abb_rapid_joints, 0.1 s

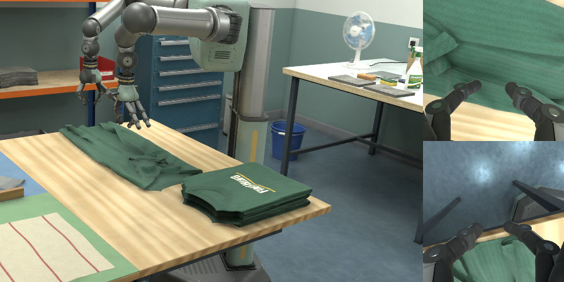R joints 99 41 -120 100 -65 2 -47, 519 -252 91, -1 0 -100, -97 -26 1, 27, tips 0 -23 145, 23 103 129, 0 21 146, -23 102 129. L joints 98 32 -113 125 -70 -5 -54, 397 128 118, 0 0 -100, 58 -81 0, 31, tips 0 25 145, 23 -103 129, 0 -24 147, -23 -103 129. Torso joints 782. Base. Camera 550 2118 733, -23 -92 -32, -97 21 8
T_ROB_R: MoveAbsJ [98.5,41.0,-120.2,100.3,-65.0,1.9,-46.9], vmax, fine, tool0;
T_ROB_R: g_MoveTo 26.8;
T_ROB_R: Set_thumb [0.0,-23.3,144.6];
T_ROB_R: Set_index [23.0,102.5,129.3];
T_ROB_R: Set_middle [0.0,21.2,146.2];
T_ROB_R: Set_ring [-23.0,102.2,129.4];
T_ROB_L: MoveAbsJ [97.8,31.7,-113.4,124.6,-70.4,-5.5,-53.6], vmax, fine, tool0;
T_ROB_L: g_MoveTo 31.3;
T_ROB_L: Set_thumb [0.0,25.1,144.5];
T_ROB_L: Set_index [23.0,-102.9,128.7];
T_ROB_L: Set_middle [0.0,-23.9,146.7];
T_ROB_L: Set_ring [-23.0,-102.5,129.1];
Set_torso [782.4];
Set_base [0.0,0.0,0.0];

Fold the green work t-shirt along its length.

T_ROB_R: MoveAbsJ [98.4,40.7,-120.2,100.0,-65.0,2.1,-46.9], vmax, fine, tool0;
T_ROB_R: g_MoveTo 26.6;
T_ROB_R: Set_thumb [0.0,-23.1,144.6];
T_ROB_R: Set_index [23.0,102.4,129.7];
T_ROB_R: Set_middle [0.0,21.6,146.1];
T_ROB_R: Set_ring [-23.0,102.7,129.0];
T_ROB_L: MoveAbsJ [97.8,31.9,-113.5,124.4,-70.3,-5.4,-54.0], vmax, fine, tool0;
T_ROB_L: g_MoveTo 31.8;
T_ROB_L: Set_thumb [0.0,25.2,144.5];
T_ROB_L: Set_index [23.0,-102.9,128.6];
T_ROB_L: Set_middle [0.0,-24.0,146.6];
T_ROB_L: Set_ring [-23.0,-102.2,129.9];
Set_base [-9.4,-10.2,-5.2];
